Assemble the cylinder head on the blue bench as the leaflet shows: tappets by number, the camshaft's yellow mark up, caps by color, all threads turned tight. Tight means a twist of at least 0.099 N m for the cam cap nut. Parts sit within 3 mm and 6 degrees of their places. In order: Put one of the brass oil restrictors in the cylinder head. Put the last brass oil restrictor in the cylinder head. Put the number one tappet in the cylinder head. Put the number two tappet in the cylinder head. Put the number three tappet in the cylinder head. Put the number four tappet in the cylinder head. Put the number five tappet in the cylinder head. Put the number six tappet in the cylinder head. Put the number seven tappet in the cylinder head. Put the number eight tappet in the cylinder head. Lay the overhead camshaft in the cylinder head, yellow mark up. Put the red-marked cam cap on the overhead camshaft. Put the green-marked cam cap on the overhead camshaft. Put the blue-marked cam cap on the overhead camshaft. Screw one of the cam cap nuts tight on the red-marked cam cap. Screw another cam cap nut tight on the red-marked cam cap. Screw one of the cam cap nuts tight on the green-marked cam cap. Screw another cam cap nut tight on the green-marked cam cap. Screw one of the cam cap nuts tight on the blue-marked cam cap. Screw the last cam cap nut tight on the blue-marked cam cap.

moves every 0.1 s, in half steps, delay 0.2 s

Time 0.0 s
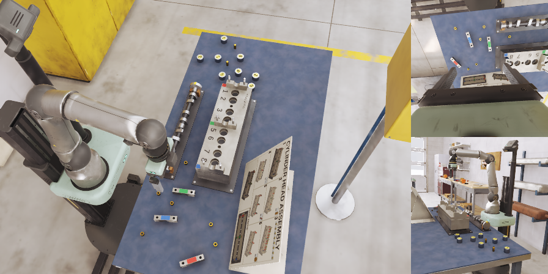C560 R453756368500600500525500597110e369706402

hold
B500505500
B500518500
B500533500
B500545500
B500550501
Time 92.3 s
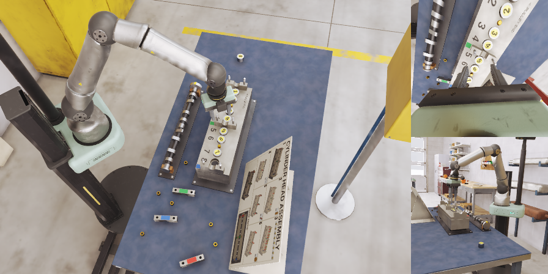C560 R495786445506600499593495537051e409692460

R516500605499464497500
R516500605499466497500
R518498606497464496500
R519498604497464496500
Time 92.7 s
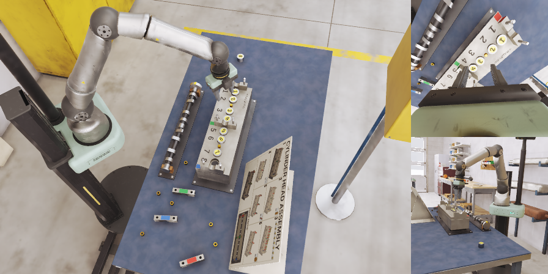C560 R499786469508600500579494562051e410694467

R517500604497464496500
R516500605495464496500
R516500605495464496500
R519500604497464496500
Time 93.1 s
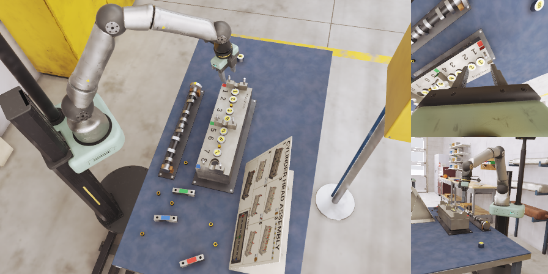C560 R502785492511599499558494581051e412698475

R519502604497464496500
R518508606495460496500
R517514604495458496500
R519522600495456496500
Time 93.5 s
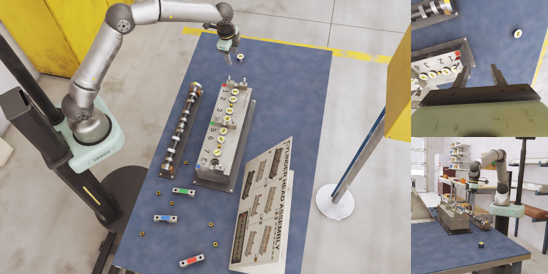C560 R506786516514599500532496595051e417706484

R519532598495454496500
R519546594495458496500
R518558586495468496500
R519572576497482496500
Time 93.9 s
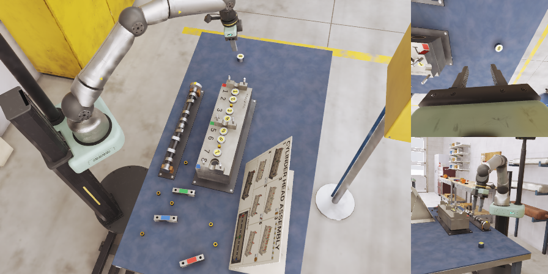C560 R510793537516599501499499600051e424719493

R516582563501494498500
R515588547
R513588533
R510578520
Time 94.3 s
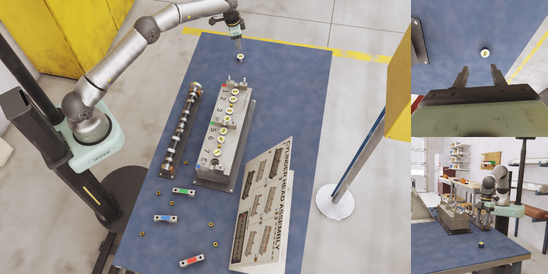C560 R514811552517598501490501600051e430739501

R506560510
R505540504
R504526502
R500512500
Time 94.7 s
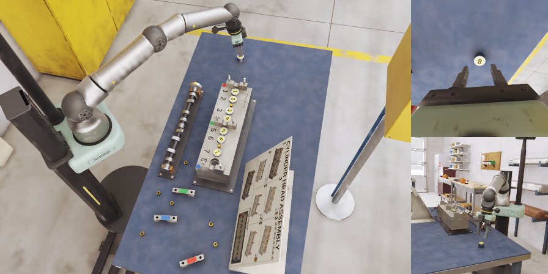C560 R516825555517598501490501600051e433750503

hold
R500500500
hold
hold
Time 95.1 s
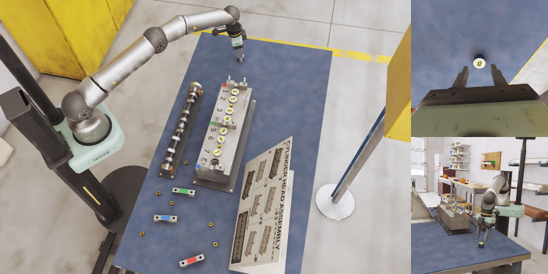C560 R516826555518598501490500600051e433750503

hold
R503520499
R503540499
R502540501
R500524500
R500512500
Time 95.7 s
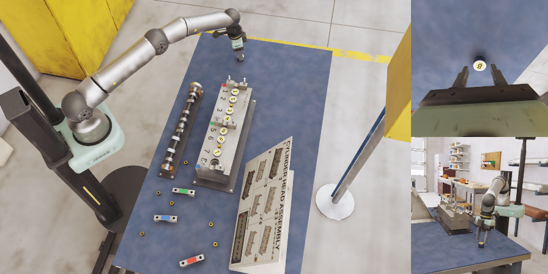C560 R516832555517598501490500600051e433754504

hold
hold
R500498500500500500460
R500500500500500500460
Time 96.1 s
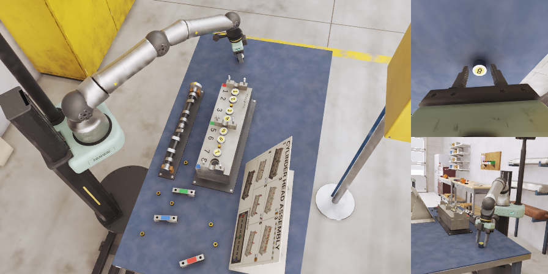C560 R516834555518598501490500600051e434755504

R500500500500500500466
hold
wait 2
R499472497500504500500
R495444496500510500500
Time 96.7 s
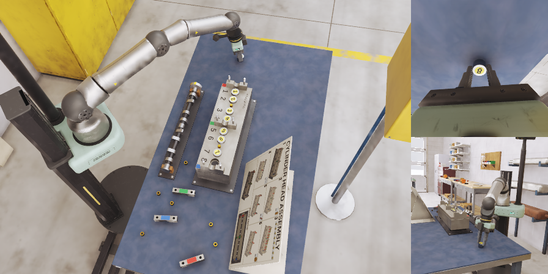C560 R516834555517598501490500600032e434755504

R492416489501520503500
R490404480501528503500
R487398467501534503500
R483402456501536503500
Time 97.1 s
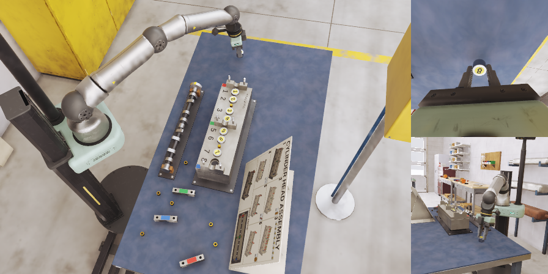C560 R515820553517599500502500600032e431744502

R483410443500536504500
R482418431500538504500
R482430422501540503500
R480440413501542503500
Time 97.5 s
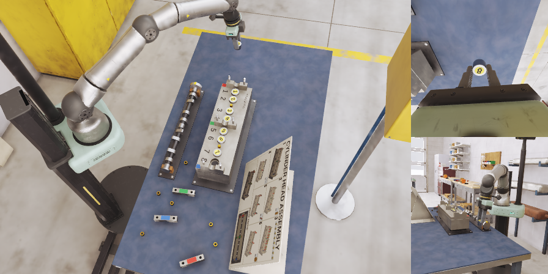C560 R512799542514599497529499596032e425726497

R480450404500540504500
R481460400500540504500
R481472400500538504500
R481478396501536503500
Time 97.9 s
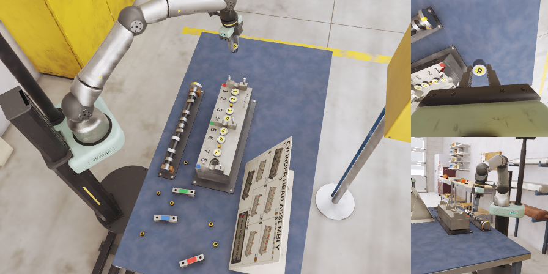C560 R508788525511599494554499584032e420714491

R483484392499532502500
R482490394499532502500
R482496394497532501500
R482496394497530501500
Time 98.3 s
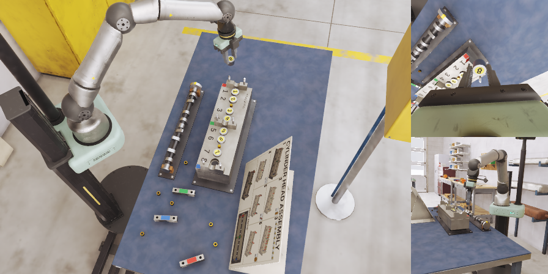C560 R503782499507599492577500564032e414701480

R483496392498530499500
R484498390496530498500
R482498394496530500500
R482496394497530501500
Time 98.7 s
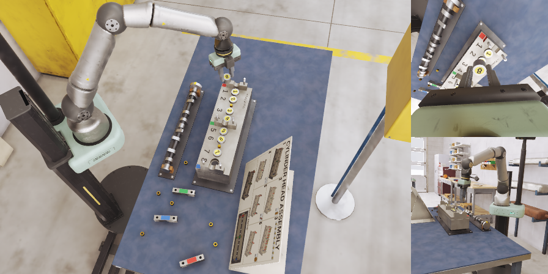C560 R499782475505599489590500543032e410696473

R483496392498528499500
R483496392496530498500
R481498396496530500500
R482498394497530501500
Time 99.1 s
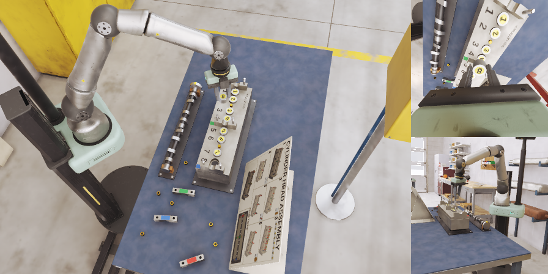C560 R495781451503599486598500522032e409693466

R483500392498532499500
R482504394496532498500
R483516396496536500500
R483530401496538500500
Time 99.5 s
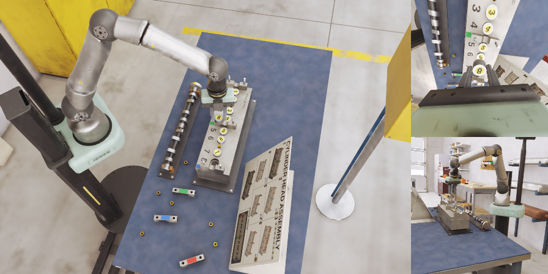C560 R491781427499599484600500497032e411693460

R487550416498526499500
R489564435
R494566462498502499500
R497558483
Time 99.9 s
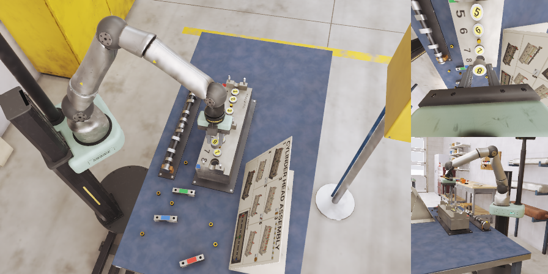C560 R488790406496598483597500475032e418697455

R498542495
R501526498
R500512500
hold
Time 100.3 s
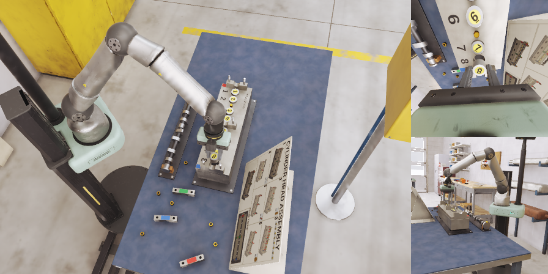C560 R487801402496598482597500475032e422700455

hold
hold
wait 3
R500508500
R500516500
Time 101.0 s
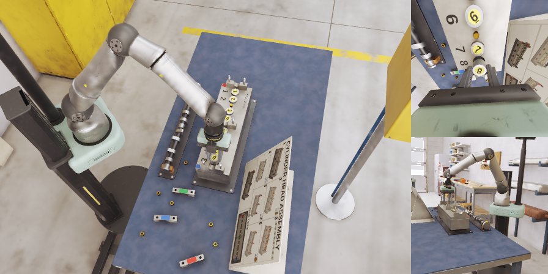C560 R487802403496598482597500475032e422700455

R500518500
R500514500
R500516500
R501518498
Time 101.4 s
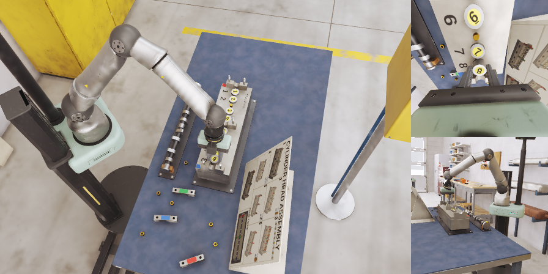C560 R487806403496598482597500475032e424702455

R500516500
R500512500
hold
hold
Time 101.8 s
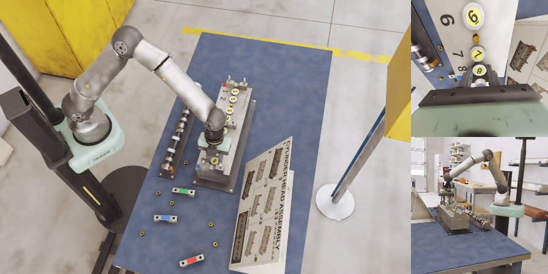C560 R487809402496598482597500475032e425703454

hold
R500502500502500501511
hold
hold
hold
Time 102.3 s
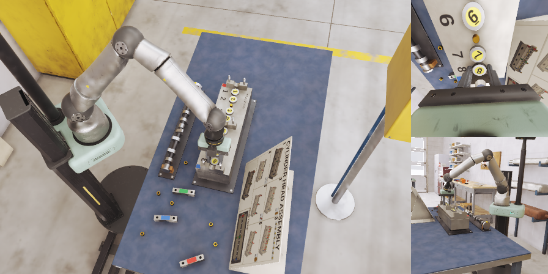C560 R487809402495598483597500475043e426703454

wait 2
R498484504
R495468511
R483468536503500499500
R469478560505500498500
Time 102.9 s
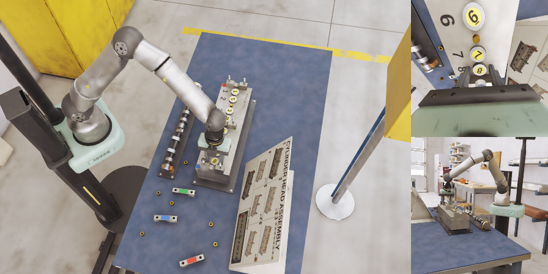C560 R487807403496598483597500475043e424701455

R458486578505500498500
R454492587507500499503
R452494590507500499500
R452494590507500499500
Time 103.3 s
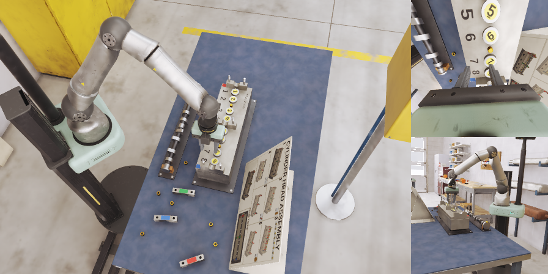C560 R479803417497599487597500475043e412694460

R452494590507500499500
R455494589507500499500
R452498590508500497500
R452506590508500497500
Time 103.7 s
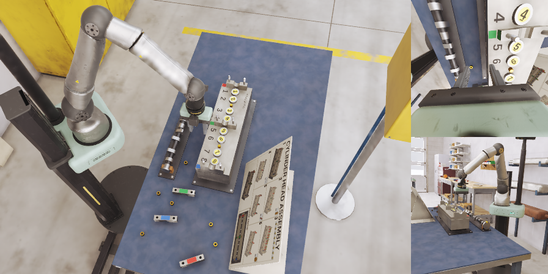C560 R469801437499600492597499475046e400687463

R454518587508500497500
R458530582509500500500
R464548569506500501500
R474560550
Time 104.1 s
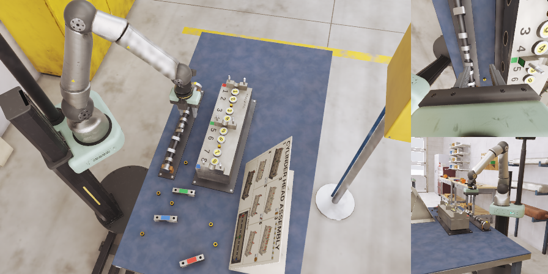C560 R460803455501600497597498475046e392684464

R484560528
R494552513
R498538504
R499522502
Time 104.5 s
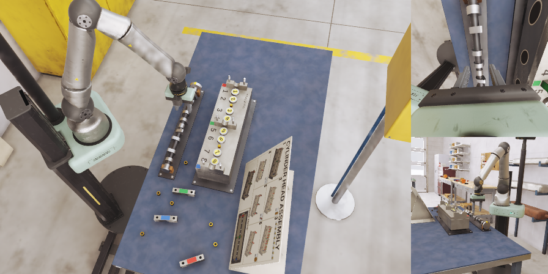C560 R454815466500600499597499475046e395687470

R500510500
hold
R500500500
hold
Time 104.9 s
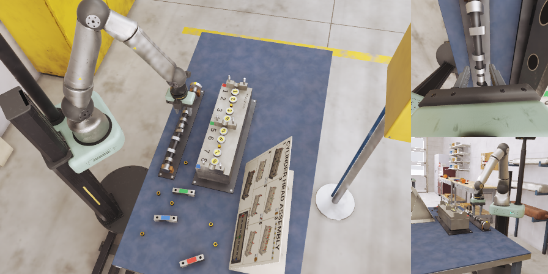C560 R454821467500600499597500475046e400689472

hold
hold
R500520500
R499540502
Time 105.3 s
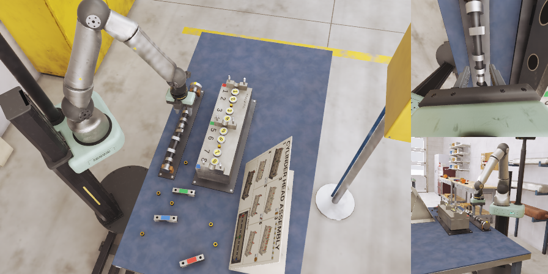C560 R453821467500600500597499475046e399689472

R499546502
R500540500
R501528498
R500518500
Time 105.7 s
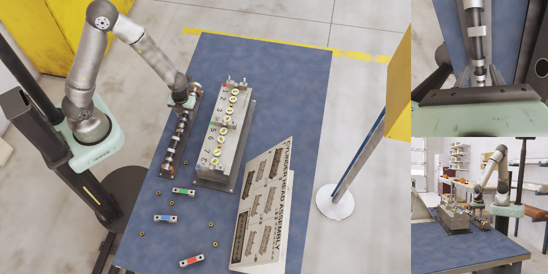C560 R453830467500600499597500475046e407694474

hold
R500502500
hold
R500500500500500500460
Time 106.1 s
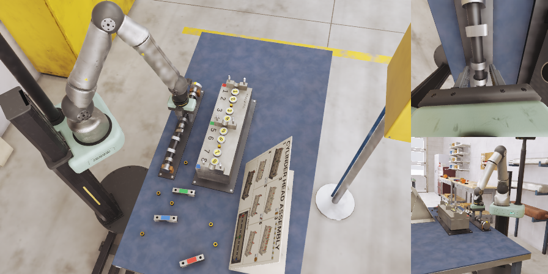C560 R453832467500600500597500475046e408695474

R500500500500500500460
R500500500500500500462
hold
hold
hold
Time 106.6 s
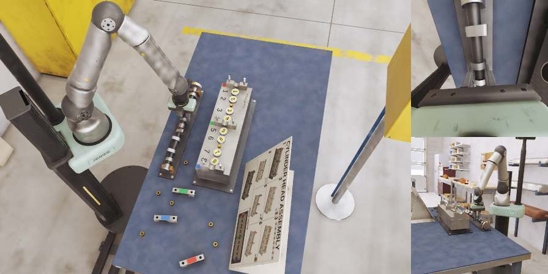C560 R453832467500600499597499475021e408695474

R498500499488500503500
R499500497477500507500
R499500497472500507500
R499496497475500506500
R500476500485500504500
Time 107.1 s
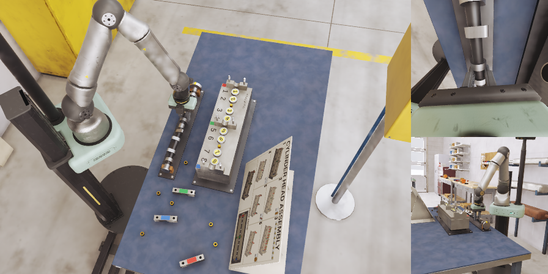C560 R453832466497599489597500475021e407697481

R500448500
R504416497
R506390501
R513386500
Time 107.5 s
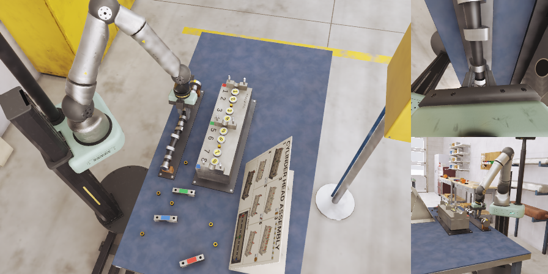C560 R453823466495598480597500475021e399696487

R520392496
R530400492
R543404490
R558414486
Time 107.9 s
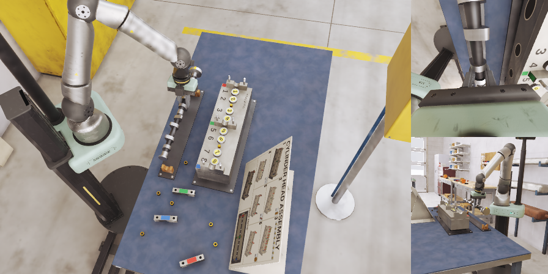C560 R457800465495598480597500475021e388687479

R571426481
R584446478
R592464475498500499500
R596480475
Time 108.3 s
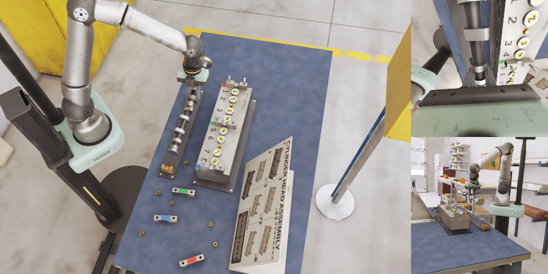C560 R473786461495598481597500475021e394689478

R594490474
R586510477497500501500
R574526480
R550538484
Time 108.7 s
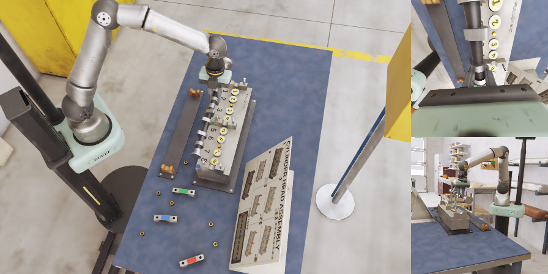C560 R493786456495598482597500475021e411699479

R526540492
R508530497
R500516500
R498502499
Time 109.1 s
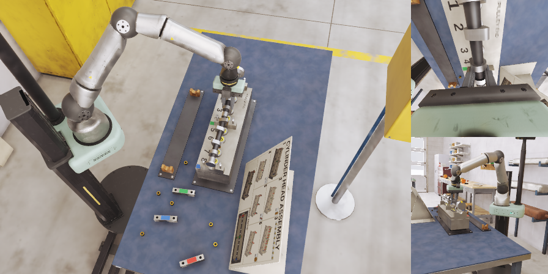C560 R501796454495598482597500475021e420706480

hold
R497490501496500500500
hold
hold
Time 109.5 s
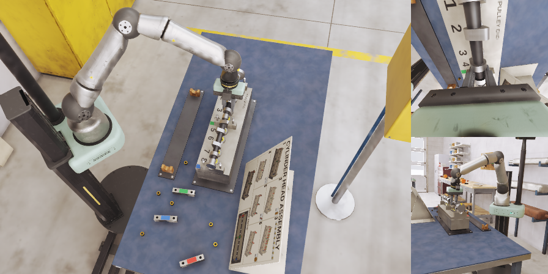C560 R501798454495598482597500475021e420707480

R501490498495500502500
hold
hold
R497488501
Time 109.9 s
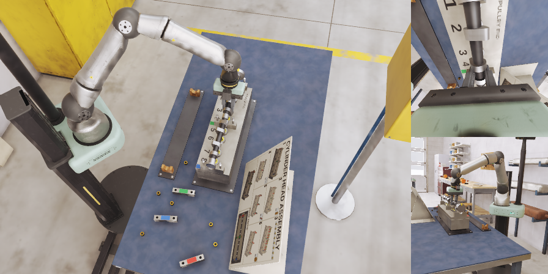C560 R501798454495598480597500475021e421707481

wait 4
R498490499
hold
hold
R498500499495500496500
R498512499495500493500
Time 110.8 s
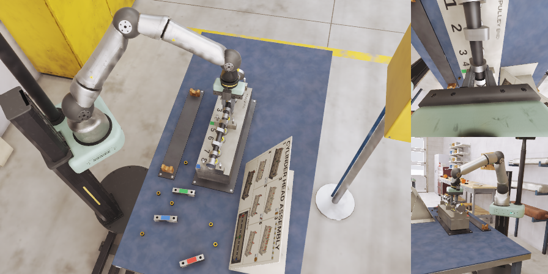C560 R501798454495598481597500475021e420707481

R496522498495500496500
R498524499
R498518499
R498506499
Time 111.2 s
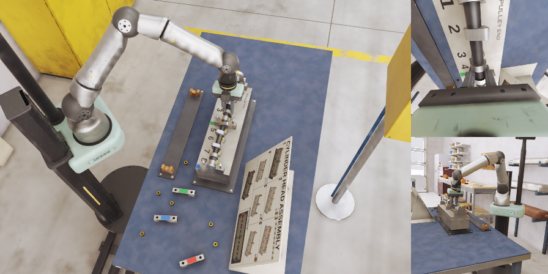C560 R500803454499598480597496475021e421708482

R497498501
hold
hold
R498504499500500500523
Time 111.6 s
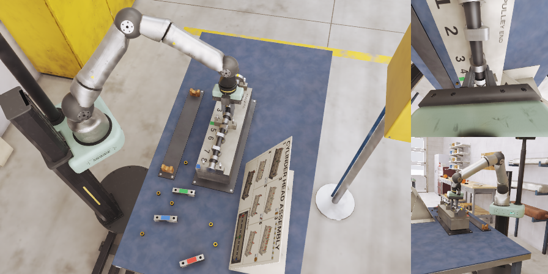C560 R501806454499598480597496475021e421709482

hold
hold
hold
hold
hold
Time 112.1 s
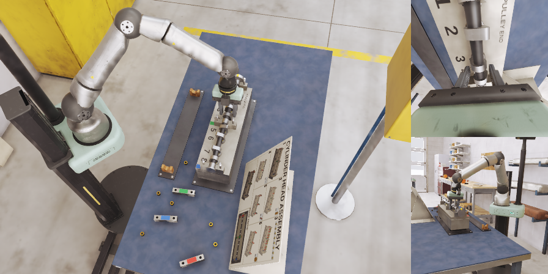C560 R500806454499598480597496475044e421709482

R500500500
hold
hold
R502500501
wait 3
R500470500
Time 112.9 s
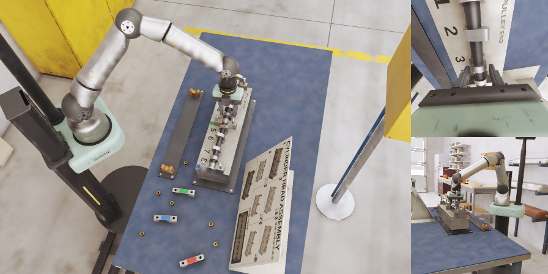C560 R501806454499598480597496475044e422709482

R499440497500498500500
R495424487502494501500
R492426470504492502500
R487448440504488502500
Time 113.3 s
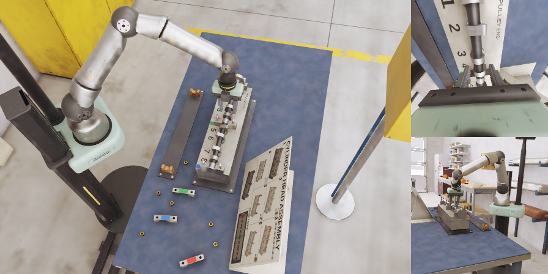C560 R500795453499598481597496477044e418705480

R479474414504486502540
R476498402505486503540
R474512401504488500540
R476520402504488500526
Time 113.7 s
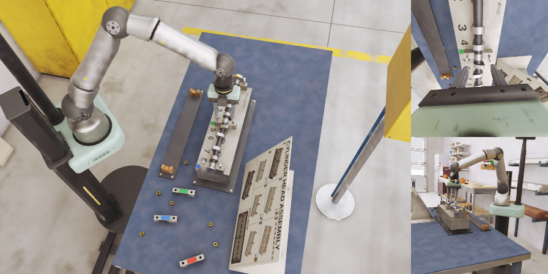C560 R496789436500599484599498486082e415698470

R476522402504488502500
R477524400504490502500
R474522401504490502500
R476522402503490499500
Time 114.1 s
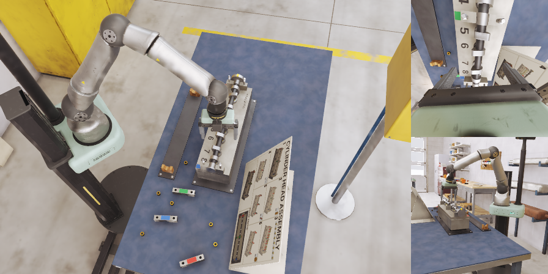C560 R491793414500599487600499495108e417697458

R476524402503490499500
R474522401504490502500
R474522401504488502500
R476522402504488500500
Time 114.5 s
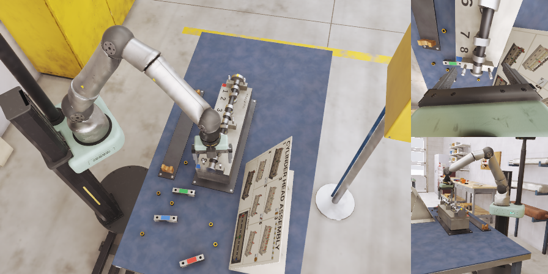C560 R485799392501599490600500503108e421698446

R476522402504490500500
R475522399502490501500
R476524402502490501500
R476522402504490500500
